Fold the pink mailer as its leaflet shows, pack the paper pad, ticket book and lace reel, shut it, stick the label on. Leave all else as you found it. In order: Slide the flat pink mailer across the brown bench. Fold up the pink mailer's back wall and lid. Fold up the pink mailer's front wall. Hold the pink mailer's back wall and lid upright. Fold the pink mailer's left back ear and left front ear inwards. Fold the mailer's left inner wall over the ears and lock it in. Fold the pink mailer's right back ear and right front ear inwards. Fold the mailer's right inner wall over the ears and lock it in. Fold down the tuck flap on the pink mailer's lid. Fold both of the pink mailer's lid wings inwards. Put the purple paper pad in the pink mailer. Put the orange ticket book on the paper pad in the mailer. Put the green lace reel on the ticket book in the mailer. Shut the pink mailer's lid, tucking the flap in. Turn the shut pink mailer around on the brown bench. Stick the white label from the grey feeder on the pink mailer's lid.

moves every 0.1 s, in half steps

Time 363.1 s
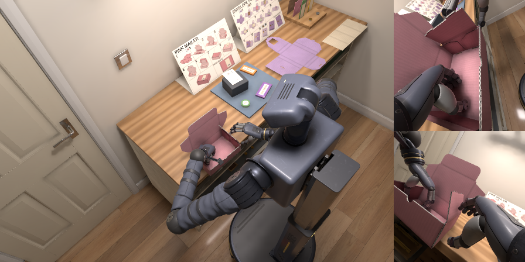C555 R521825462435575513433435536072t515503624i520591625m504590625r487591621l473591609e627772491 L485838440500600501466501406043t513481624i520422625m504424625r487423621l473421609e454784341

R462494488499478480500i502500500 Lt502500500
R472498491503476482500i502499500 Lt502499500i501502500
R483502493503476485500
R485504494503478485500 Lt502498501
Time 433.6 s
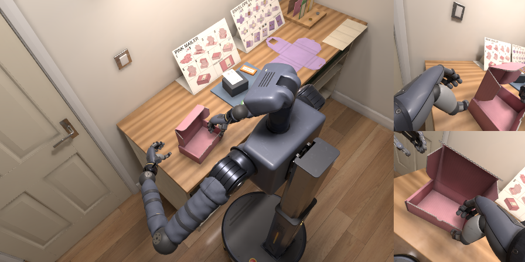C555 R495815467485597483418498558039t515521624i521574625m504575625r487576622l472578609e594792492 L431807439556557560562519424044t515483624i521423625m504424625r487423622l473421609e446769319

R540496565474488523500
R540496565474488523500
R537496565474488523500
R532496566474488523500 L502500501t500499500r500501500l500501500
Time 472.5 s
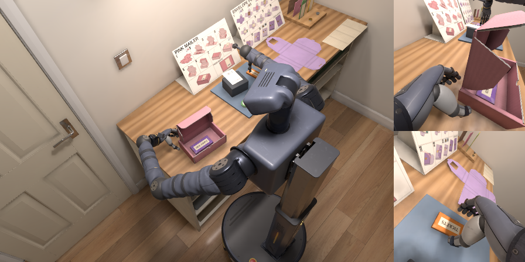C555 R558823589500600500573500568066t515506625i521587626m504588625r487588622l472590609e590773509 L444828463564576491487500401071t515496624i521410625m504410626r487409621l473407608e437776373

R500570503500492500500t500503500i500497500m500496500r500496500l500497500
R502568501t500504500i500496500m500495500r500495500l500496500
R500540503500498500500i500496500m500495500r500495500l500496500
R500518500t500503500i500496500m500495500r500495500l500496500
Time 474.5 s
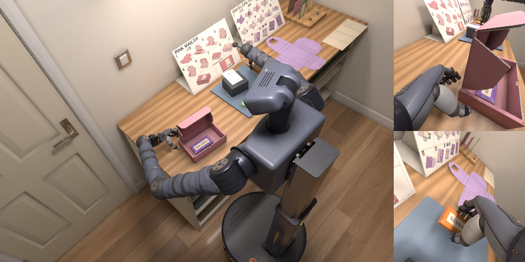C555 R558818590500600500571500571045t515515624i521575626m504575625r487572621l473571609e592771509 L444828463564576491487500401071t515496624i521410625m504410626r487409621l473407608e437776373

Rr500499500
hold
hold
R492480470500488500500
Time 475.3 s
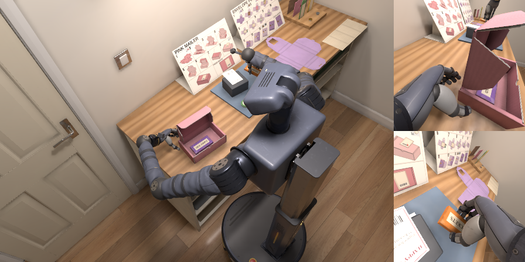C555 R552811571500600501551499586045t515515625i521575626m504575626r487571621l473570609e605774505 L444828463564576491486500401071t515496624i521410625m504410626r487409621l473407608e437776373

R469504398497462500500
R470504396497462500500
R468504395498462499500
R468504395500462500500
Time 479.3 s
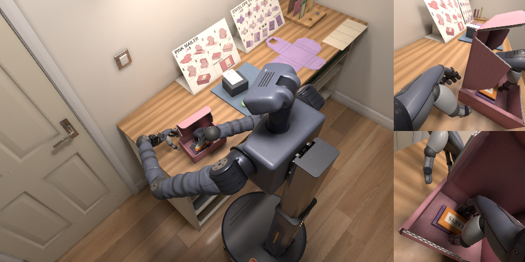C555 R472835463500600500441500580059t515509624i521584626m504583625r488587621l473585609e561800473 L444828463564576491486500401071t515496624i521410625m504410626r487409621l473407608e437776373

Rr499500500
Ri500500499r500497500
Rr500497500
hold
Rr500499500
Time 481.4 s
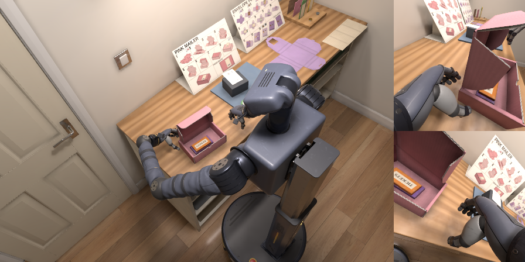C555 R524815482500600500441500580069t515505625i521589625m504589625r487590621l472591608e609789492 L444828463564576491487500401071t515496624i521410625m504410626r487409621l473407608e437776373

R540496594
R531496599
R527496602e557424527
R527496602
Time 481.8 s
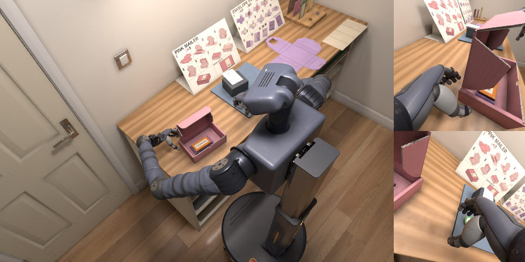C555 R531814503500600499440501580069t515505625i521589625m504589625r487590621l472591608e624773498 L444828463564576491487500401071t515496624i521410625m504410626r487409621l473407608e437776373

R527494602
R528496600
R526504596
R521532575
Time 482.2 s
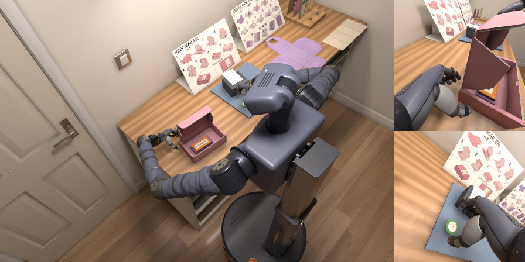C555 R536814524500600499441500580069t515505625i521589625m504589625r487590621l472591608e632761500 L444828463564576491487500401071t515496624i521410625m504410626r487409621l473407608e437776373

R513558551
R507546522
R502518504
hold
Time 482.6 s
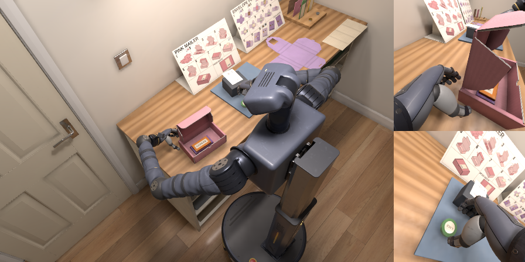C555 R537822529500600499441500580069t515505625i521589625m504589625r487590621l472591608e632762499 L444828463564576491487500401071t515496624i521410625m504410626r487409621l473407608e437776373

hold
R500500500
hold
R500520500
R502558497
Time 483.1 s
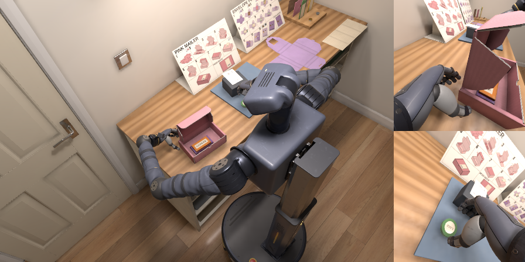C555 R537823529500600500441500580069t515505625i521589625m504589625r487590621l472591608e632763499 L444828463564576491487500401071t515496624i521410625m504410626r487409621l473407608e437776373

R503574495t500504500i500495500m500495500r500495500l500493501
R501556498
R500530500i500495500m500495500r500495500l500494500
Rt500503500i500495500m500495500r500495500l500496500
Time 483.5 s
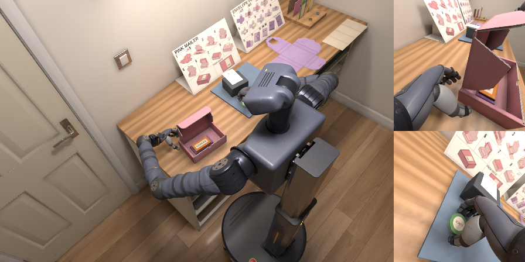C555 R538835529500600500441500580061t515508625i521584625m504584625r487585621l473584609e631768497 L444828463564576491487500401071t515496624i521410625m504410626r487409621l473407608e437776373

Rt500503500i500495500m500495500r500495500l500496500
Rt500504500i500495500m500495500r500495500l500495500
Rt500504500i500495500m500495500r500495500l500496500
Rt500504500i500495500m500495500r500495500l500496500
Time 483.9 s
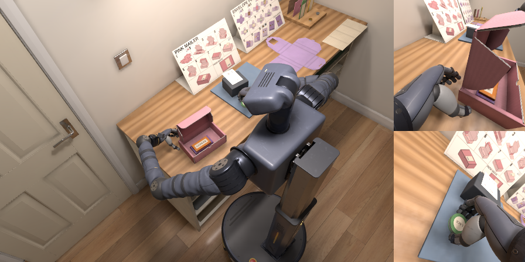C555 R538835528500600500441500580052t515512625i521578625m504580625r487579622l473578609e631768497 L444828463564576491487500401071t515496624i521410625m504410626r487409621l473407608e437776373

Rt500504500i500495500m500495500r500495500l500495500
Rt500499500i500501500m500495500r500495500
R500496500t500501500i500499500m500499500r500496500
R500484500t500507499i500497499m501499499
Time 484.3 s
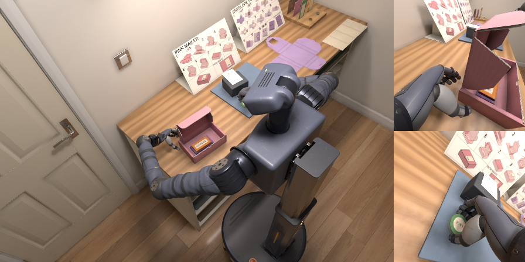C555 R538835528500600500441500580050t515512625i521576625m503577626r487572622l473574609e631768497 L444828463564576491487500401071t515496624i521410625m504410626r487409621l473407608e437776373

R500462500t500514498i500493499m501498499
R500440500t501516498i500492499m500496499
R500424500t501514498m500495499e507458517
R500420500t501515498i499490499m500493499r500498500l500498500
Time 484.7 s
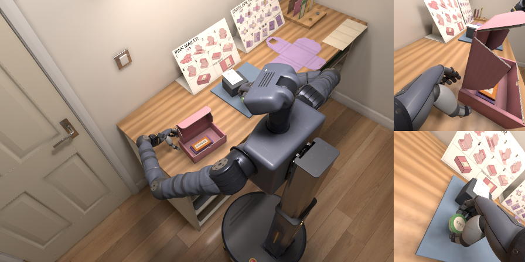C555 R538824528500600500441500581047t515515624i521576625m504578625r487572622l473573609e632762499 L444828463564576491487500401071t515496624i521410625m504410626r487409621l473407608e437776373

R500440500
R500472500
hold
hold
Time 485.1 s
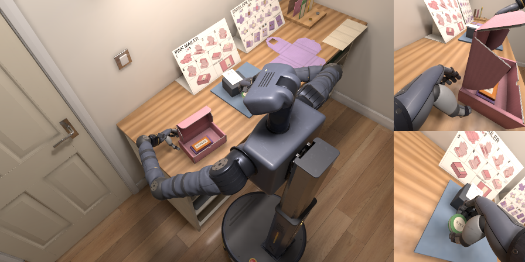C555 R538816528500600500441500580047t515515624i521575626m504577626r487571622l473572609e633758500 L444828463564576491487500401071t515496624i521410625m504410626r487409621l473407608e437776373

R490482469
R481468436
R474478411
R472496400
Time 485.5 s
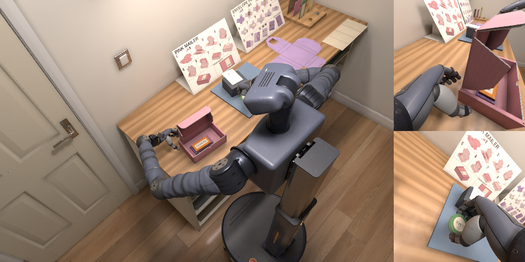C555 R535812517500600500441500581047t515515624i521575626m504577626r487571622l473572609e631762500 L444828463564576491486500401071t515496624i521410625m504410626r487409621l473407608e437776373

R471506395
R471508395
R471508395
R470508396
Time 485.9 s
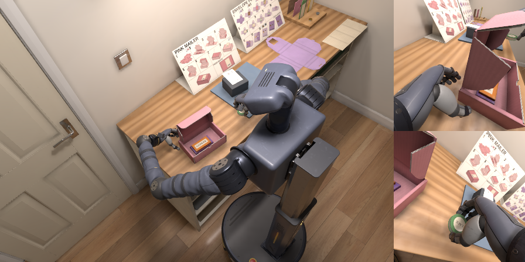C555 R528813494500600500441500581047t515515624i521575626m504577626r487571622l473572609e621777497 L444828463564576491486500401071t515496624i521410625m504410626r487409621l473407608e437776373

R461508399e419576473
R450508404e404572467
R434506417e390566462
R421506428e384556460
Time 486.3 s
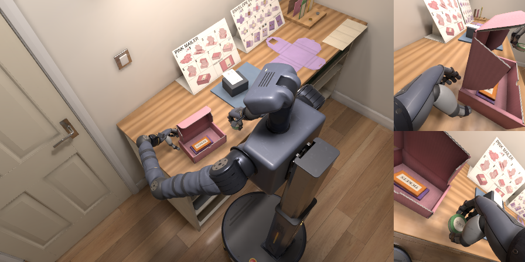C555 R518815474500600500441500581047t515515624i521575626m504577626r487571622l473572609e601793489 L444828463564576491487500401071t515496624i521410625m504410626r487409621l473407608e437776373

R415504433e382544459
R414504435e387532455
R414506435e394520453
R411506438e399512452
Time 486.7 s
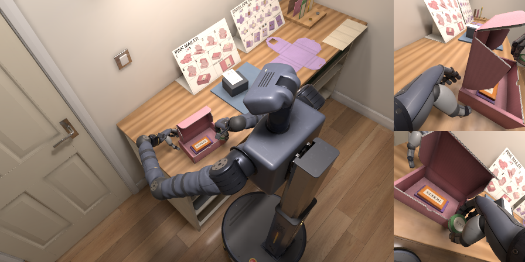C555 R499816460500600500441500581047t515515624i521575626m504577626r487571622l473572609e576800480 L444828463564576491487500401071t515496624i521410625m504410626r487409621l473407608e437776373

R407504448e407504455
R408506465e419494463
R416510512e444486490
R429518553t500515498i500491498r500498499e471482514
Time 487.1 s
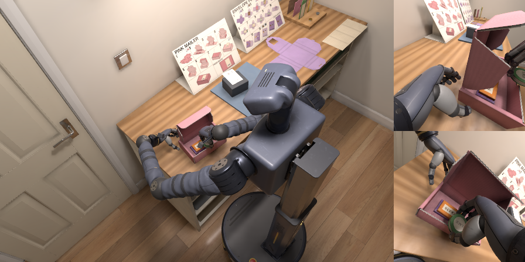C555 R480817453501600500441500581047t515515624i521575626m504577626r487571622l473572609e559799473 L444828463564576491487500401071t515496624i521410625m504410626r487409621l473407608e437776373

R450544561
R469568544
R488566524
R499544509t500512499i500494499m500496499r501500500
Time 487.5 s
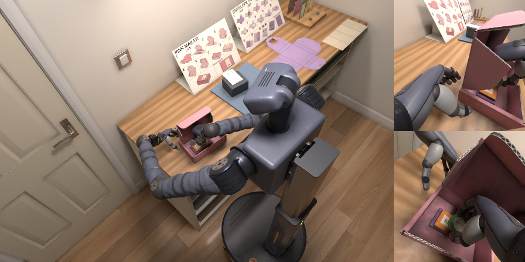C555 R472829462501600500441501580047t515514624i521575625m504577625r487570621l473572609e559799474 L444828463564576491487500401071t515496624i521410625m504410626r487409621l473407608e437776373

R503522502t500504500i500498500m500499500r501500500
Rt500499500i500501500m500501500r500501500l500501500
R502502501t500498500i500502500m500502500r499502500l500503500
Rt500497500i500503500m500503500r499504500l500504500
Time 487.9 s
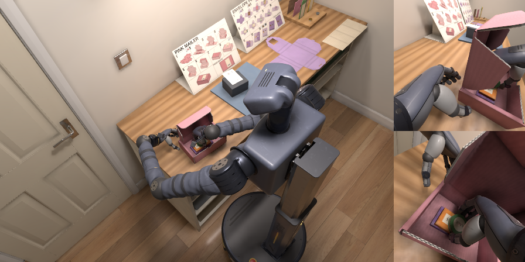C555 R472832463500600500441500580050t515512625i521576625m504579626r487571621l473573609e560799474 L444828463564576491487500401071t515496624i521410625m504410626r487409621l473407608e437776373

Rt500496500i500504500m500504500r500505500l500505500
Rt500495500i500508500m500506500r500513500l500513500
Rt500497500
Rt500499500
